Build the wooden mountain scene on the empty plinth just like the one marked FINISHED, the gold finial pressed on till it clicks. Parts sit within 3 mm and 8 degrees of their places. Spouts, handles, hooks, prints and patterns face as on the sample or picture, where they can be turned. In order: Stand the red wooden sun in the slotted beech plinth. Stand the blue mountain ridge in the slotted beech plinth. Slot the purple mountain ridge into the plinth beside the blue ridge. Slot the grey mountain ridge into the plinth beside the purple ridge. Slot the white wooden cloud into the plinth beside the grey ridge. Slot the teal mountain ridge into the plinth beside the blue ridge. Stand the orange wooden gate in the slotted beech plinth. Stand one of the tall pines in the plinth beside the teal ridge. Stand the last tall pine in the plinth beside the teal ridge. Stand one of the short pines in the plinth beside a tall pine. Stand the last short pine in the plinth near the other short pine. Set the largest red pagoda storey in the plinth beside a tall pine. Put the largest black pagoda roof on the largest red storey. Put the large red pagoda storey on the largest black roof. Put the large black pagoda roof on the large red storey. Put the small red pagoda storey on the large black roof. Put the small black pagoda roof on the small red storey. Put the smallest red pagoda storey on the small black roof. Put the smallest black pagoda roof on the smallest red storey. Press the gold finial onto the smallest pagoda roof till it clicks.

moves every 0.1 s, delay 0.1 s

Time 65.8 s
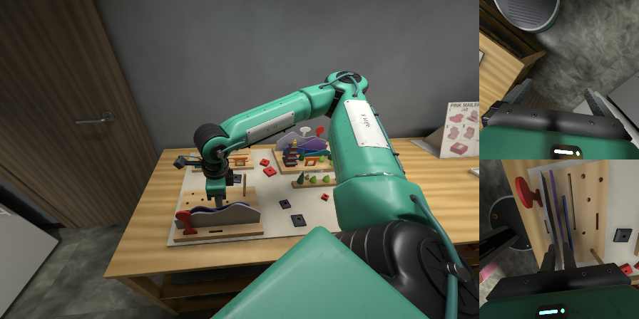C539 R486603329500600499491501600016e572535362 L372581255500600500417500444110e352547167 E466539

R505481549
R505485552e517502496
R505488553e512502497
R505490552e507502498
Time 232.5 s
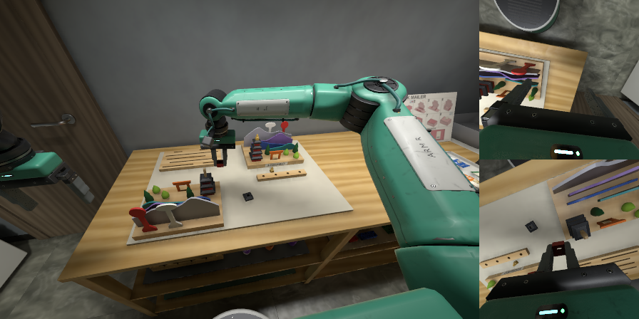C539 R479596360500600498400500493023e566533338 L396581307500600500401500484110e340547235 E491539

R474502497501493501500
R485506498500496501500
R495507498
R500504499
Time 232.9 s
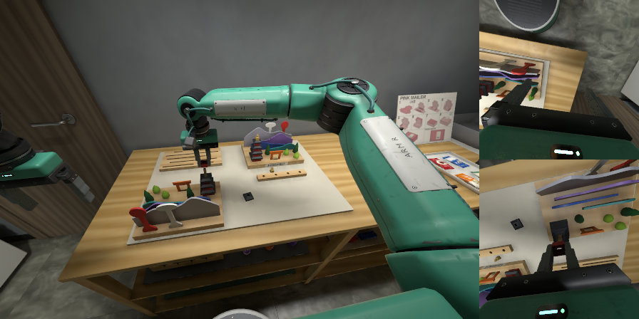C539 R469598359500600498401500484023e559535339 L396581307500600500401500484110e340547236 E491539

hold
hold
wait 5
R502499499
R502501499
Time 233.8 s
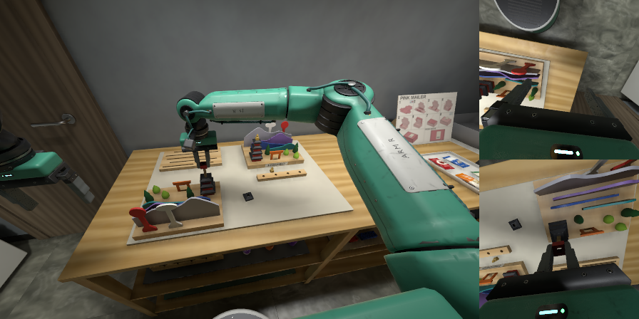C539 R469599359500600498401499484023e559535339 L396581307500600500401500484110e340547235 E491539

R502503499
R502503499
R502503499
R501503499
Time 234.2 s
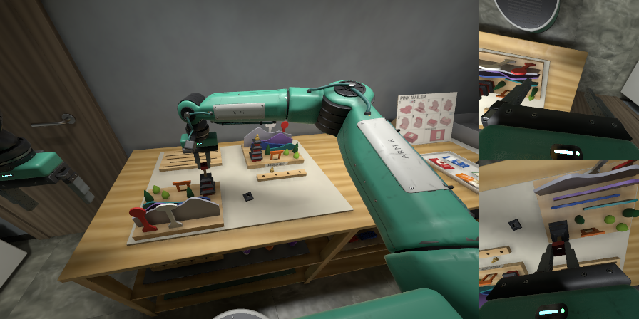C539 R469600359500600498401499484023e560536339 L396581307500600500401500484110e340547235 E491539

R501503499
R501504499
R501505499
R501505500
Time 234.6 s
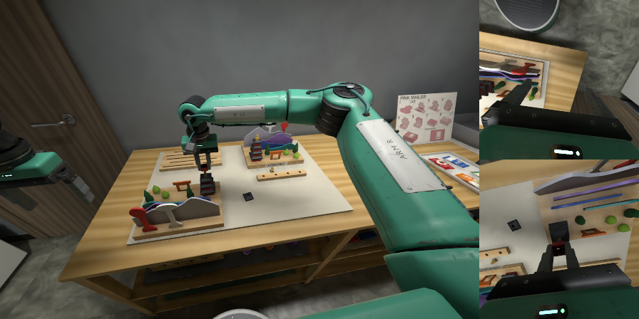C539 R469602359499600498401499484023e559537340 L396581307500600500401500484110e340547236 E491539

R501505500
R502505499
R502504499
R502504499
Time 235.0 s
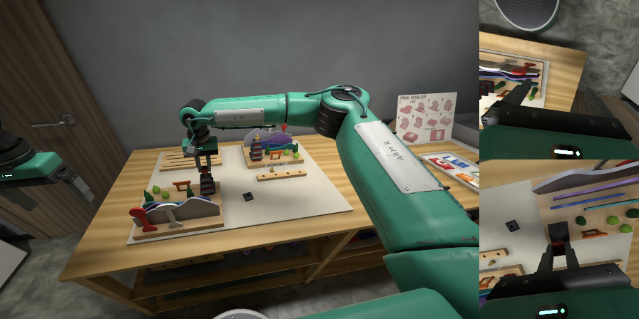C539 R469604359499600498401499484023e559538340 L396581307500600500401500484110e340547235 E491539

R502505499
R502505499
R501505499
R501506499
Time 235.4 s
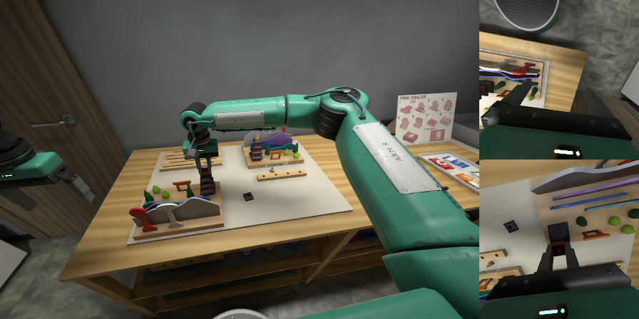C539 R469607359500600498401499484023e559540340 L396581307500600500401500484110e340547236 E491539

R501505500
R501504500
R502505499
R502504499501499500500
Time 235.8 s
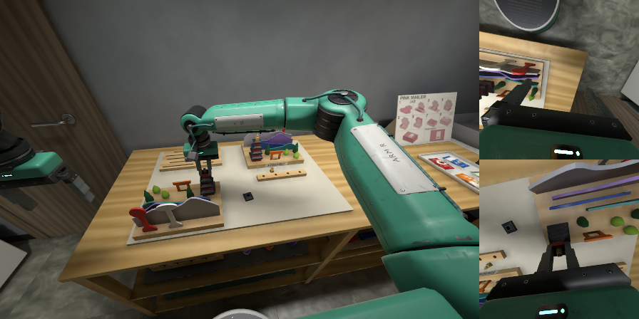C539 R469609359500600498401499484023e559541340 L396581307500600500401500484110e340547236 E491539

R502502499
R502500499500500500500
hold
hold
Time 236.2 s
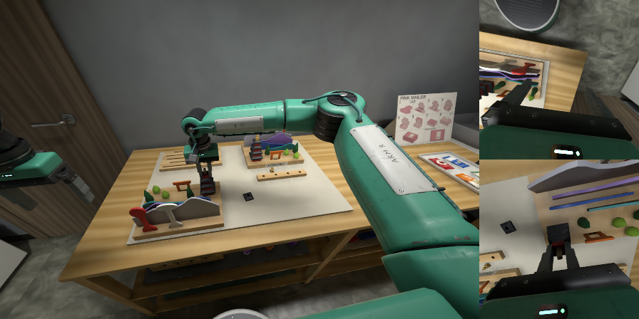C539 R469610359500600499401499483023e559541341 L396581307500600500401500484110e340547236 E491539

R501499500500500500527
hold
R501499499
hold
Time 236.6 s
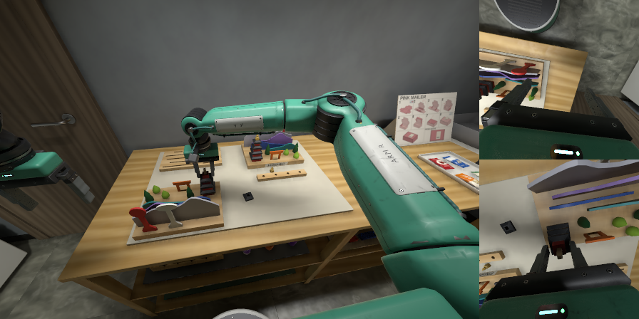C539 R469610359500600499401499483050e559541340 L396581307500600500401500484110e340547236 E491539

hold
hold
R502493499
R502487499
R503480499
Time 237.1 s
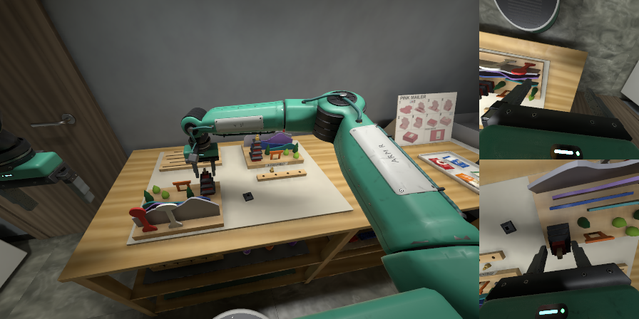C539 R469609359500600499401499483050e559540340 L396581307500600500401500484110e340547235 E491539

R506476499
R515473498500498500500e512486497
R523474497500497500500e521485496
R535487497500496500500e531493497
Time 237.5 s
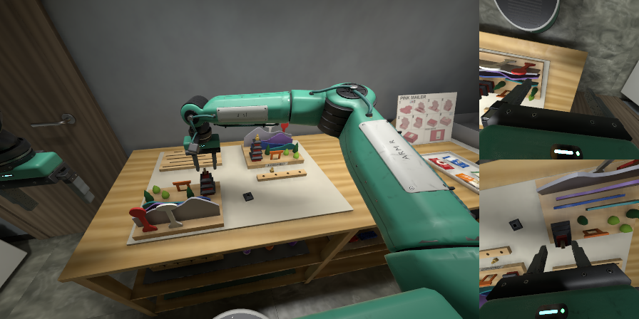C539 R474599359500600499402499482050e566534339 L396581307500600500401500484110e340547235 E491539

R543505496500495500500e539502497
R546520496500495500500
R543529496500495500500
R540535496499495500500
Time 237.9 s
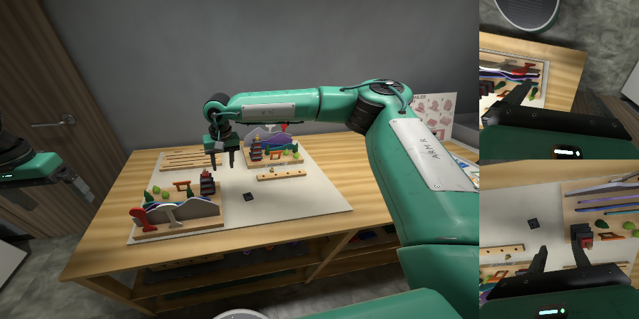C539 R491602357499600499403499475050e583537337 L396581307500600500401500484110e340547235 E491539

R537538496500496500500
R532539496500496500500
R527539497500497499500
R519533498500498499500e512514498
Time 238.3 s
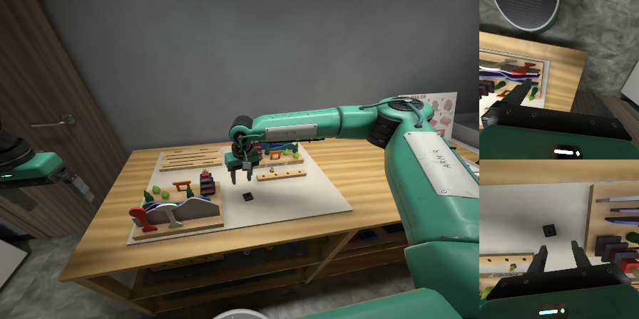C539 R506619356499600499405499468050e595547336 L396581307500600500401500484110e340547235 E491539

R512527498500498500500
R507519498
R503511499
R502504500
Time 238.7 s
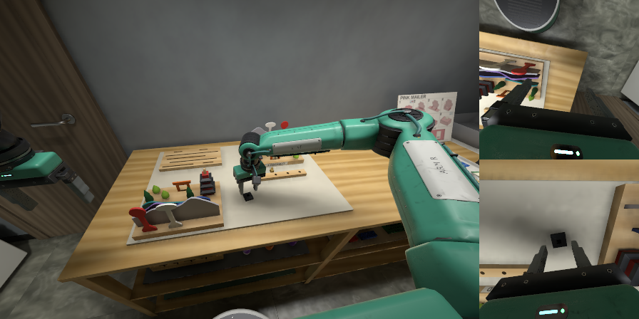C539 R510630355500600498406499466050e597550335 L396581307500600500401500484110e340547235 E491539

hold
hold
hold
R500504499
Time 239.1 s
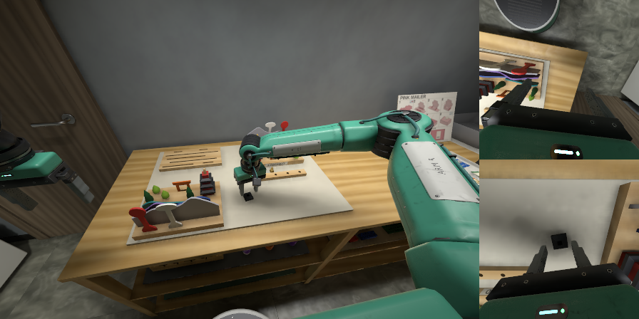C539 R511631355500600498406499466050e597551335 L396581307500600500401500484110e340547235 E491539

R499509499
R500514499
R500516500
R501513499
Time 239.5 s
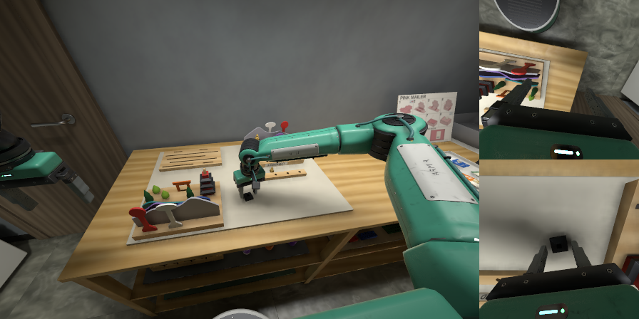C539 R510637355500600498406499467050e596554336 L396581307500600500401500484110e340547235 E491539

R501508499
hold
hold
hold
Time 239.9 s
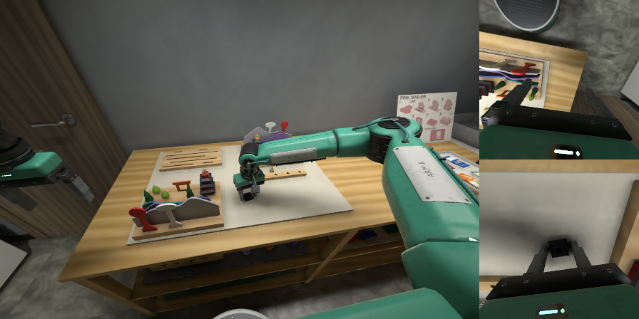C539 R510639355500600498406499466050e596555336 L396581307500600500401500484110e340547235 E491539

R501499500500500500473
hold
hold
hold
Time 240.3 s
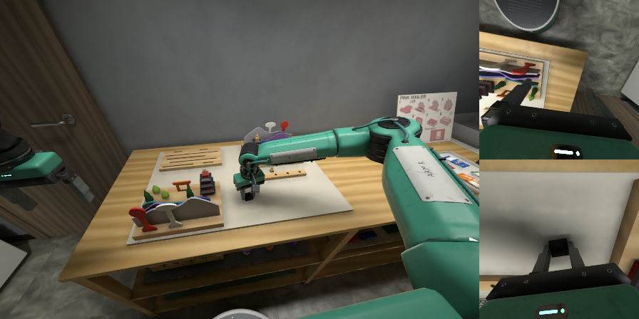C539 R510639355500600498406499466035e596555336 L396581307500600500401500484110e340547235 E491539

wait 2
R500493499
R499484499
R496471499500501500500
R492461500500502500500e494479500
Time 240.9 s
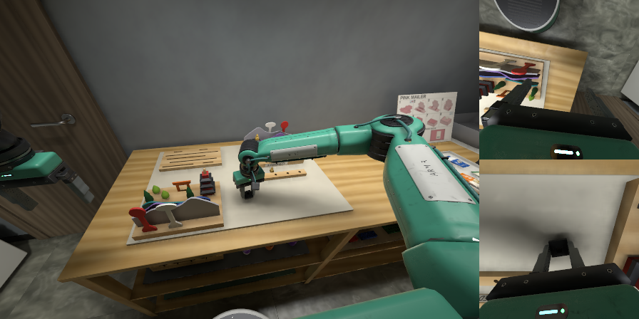C539 R509632355500600498406499467035e596552336 L396581307500600500401500484110e340547235 E491539

R484454500500502500500
R477452501500502500500
R470454502500503500500
R466457502500504500500
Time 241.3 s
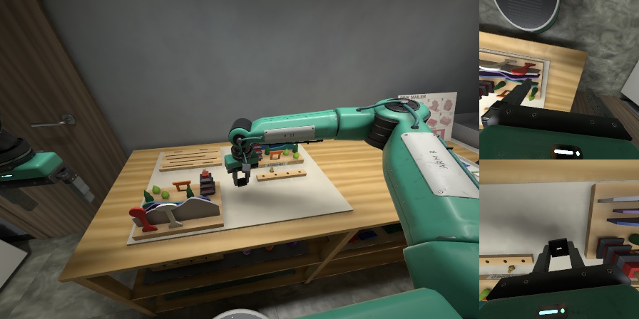C539 R499612356500600498404500471035e588542337 L396581307500600500401500484110e340547235 E491539

R462461502500505500500
R459465502500506500500e460482503
R458472502500505501500e458484502
R458479502501505501500
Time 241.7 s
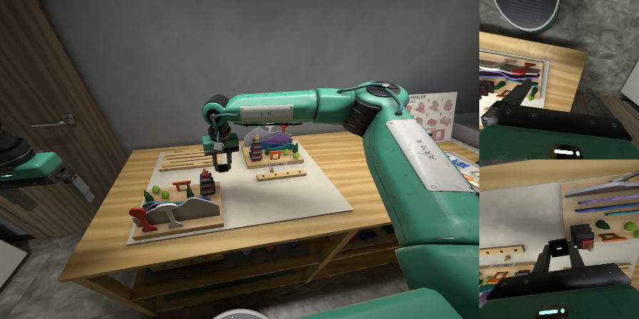C539 R481597358500600498402500478035e571534338 L396581307500600500401500484110e340547235 E491539

R465493501501505500500
R473504501500503500500
R486509501
R496509500500501501500
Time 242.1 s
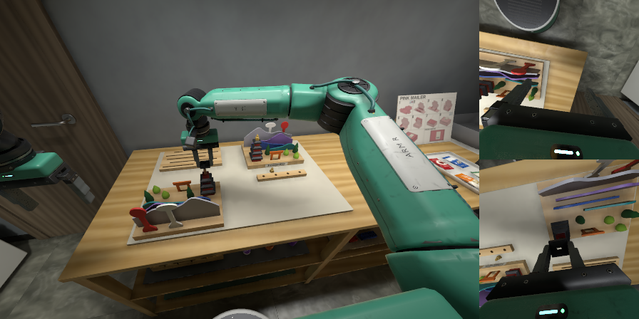C539 R469598359500600498401500483035e559535339 L396581307500600500401500484110e341547235 E491539

hold
hold
R501499499
hold
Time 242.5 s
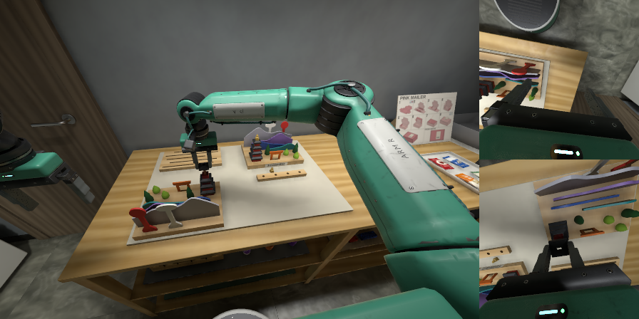C539 R469599359500600498401499484035e559536339 L396581307500600500401500484110e340547235 E491539

hold
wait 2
R502501499
R502502499
R501502500
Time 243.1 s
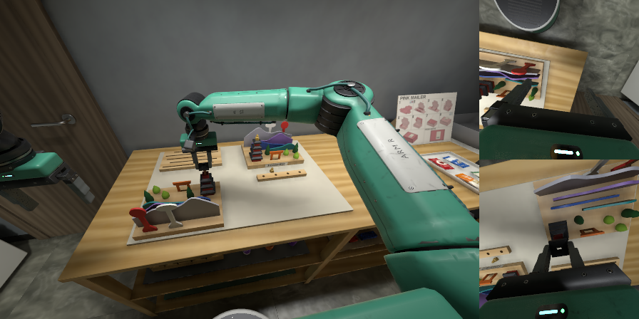C539 R469600359500600498401499484035e559536339 L396581307500600500401500484110e340547235 E491539

R501502500
R501502499
R501502499
R501502499
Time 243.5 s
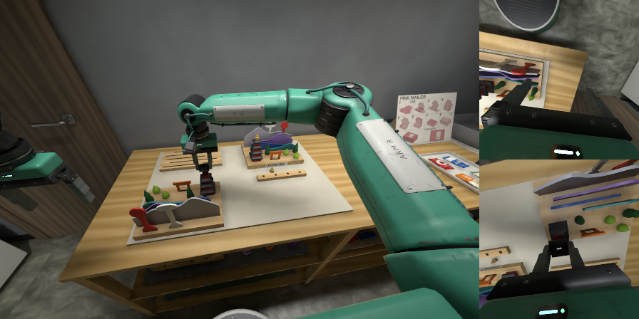C539 R469601359500600498401499484035e559537339 L396581307500600500401500484110e340547235 E491539

R501503499
R501504499
R501504499
R501504499
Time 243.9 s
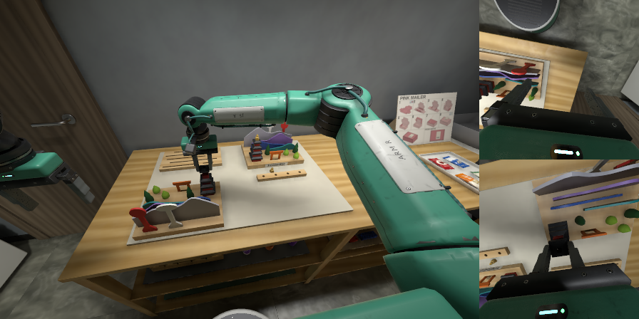C539 R469603359500600498401499484035e559538340 L396581307500600500401500484110e340547235 E491539

R502504499
R502505499
R501505500
R501505500
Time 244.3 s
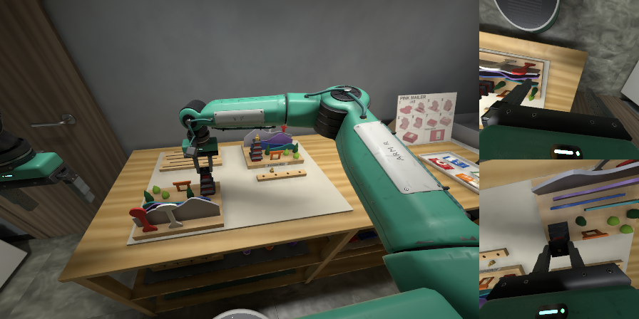C539 R469605359500600498401499484035e559539340 L396581307500600500401500484110e340547235 E491539

R501505499
hold
hold
hold
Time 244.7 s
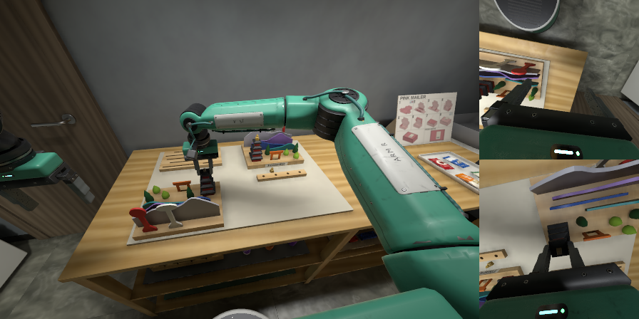C539 R469607359500600498401499484035e559540340 L396581307500600500401500484110e340547235 E491539

R501500499501500500510
hold
R501499499
hold
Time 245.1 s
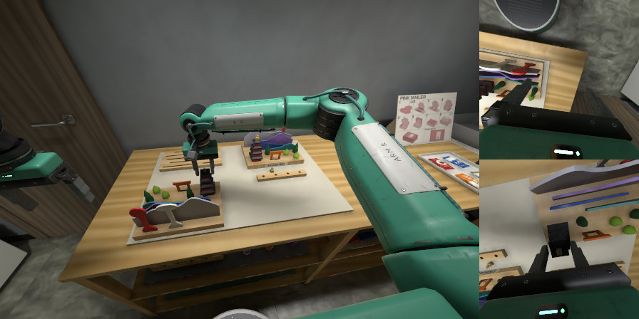C539 R469607359500600499401500484045e559540340 L396581307500600500401500484110e340547235 E491539

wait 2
R501493499
R502487500
R505481501
R511479503500499500500
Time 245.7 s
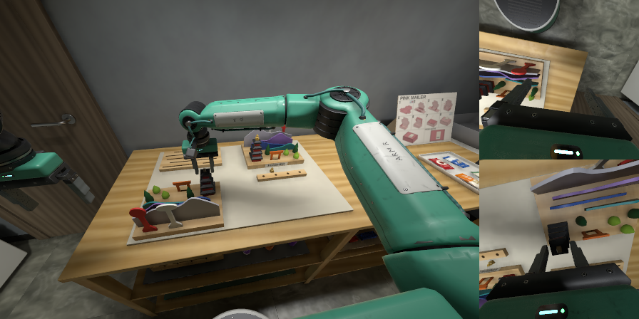C539 R469604359500600499401500484045e560537340 L396581307500600500401500484110e340547235 E491539

R523481510500498500500
R536487517500497500500e528495498
R544495521500496500500e534500498
R548502522500495500500e536506498
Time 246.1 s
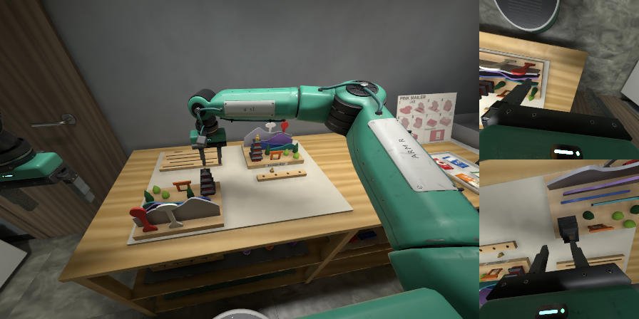C539 R481597365500600499402500480045e572535339 L396581307500600500401500484110e340547236 E491539

R548509523500496500500e535509497
R547512522500496500500e533511496
R547515521500496500500e531513496
R547517522500496500500e530513495
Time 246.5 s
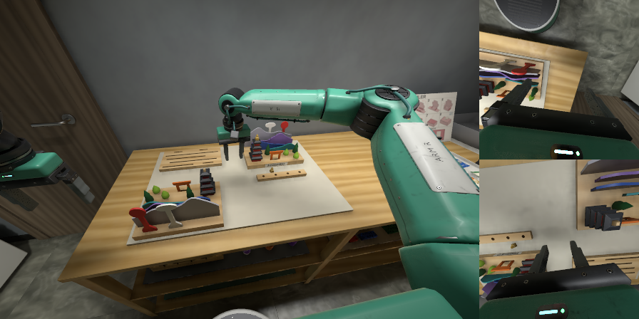C539 R501601375500600499404499474045e587539337 L396581307500600500401500484110e340547235 E491539

R546519522500496500500e526513495
R545520521500496500500
R544522520500496500500
R543523520500496500500
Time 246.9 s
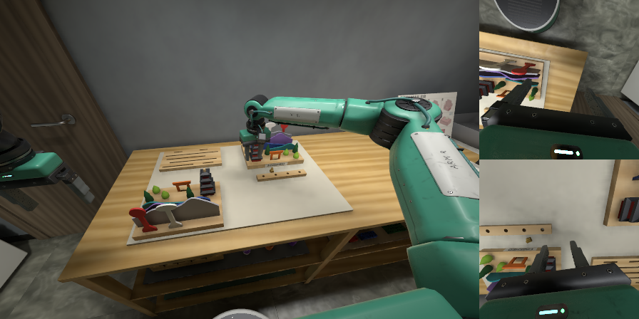C539 R521610384499600498405499468045e599546334 L396581307500600500401500484110e340547235 E491539

R540524519500496500500
R536524517501497499500
R528522512501498499500
R520519509
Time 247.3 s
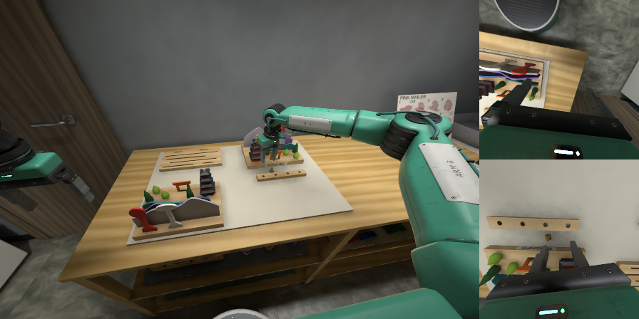C539 R537621392500600499407499463045e606552332 L396581307500600500401500484110e340547235 E491539

R512514505500499500500
R506509502e498501501
R502504500e499500500
R500500499e498501501
